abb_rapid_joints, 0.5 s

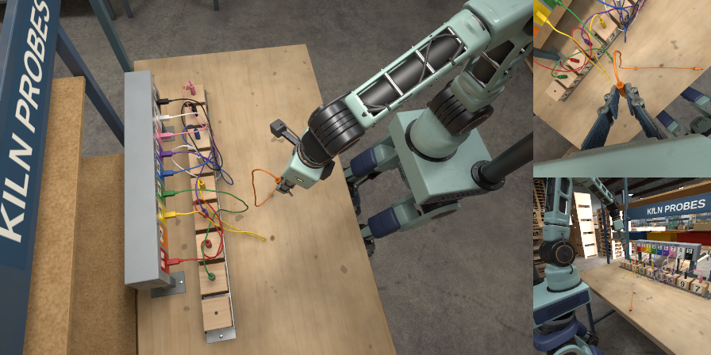R joints -16 11 3 105 -13 57 59, 489 107 288, 18 -13 -98, -55 -84 1, 16. Torso joints 384. Base. Camera 615 405 1008, -11 -40 -91, -98 17 4
MoveAbsJ [-16.2,11.3,3.3,105.0,-13.1,57.0,59.2], vmax, fine, tool0;
g_MoveTo 15.9;
Set_torso [383.7];
Set_base [0.0,0.0,0.0];

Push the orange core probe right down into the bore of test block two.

MoveAbsJ [-34.1,20.9,3.4,103.3,-42.2,42.3,80.8], vmax, fine, tool0;
g_MoveTo 0.0;
Set_base [0.1,0.0,0.0];
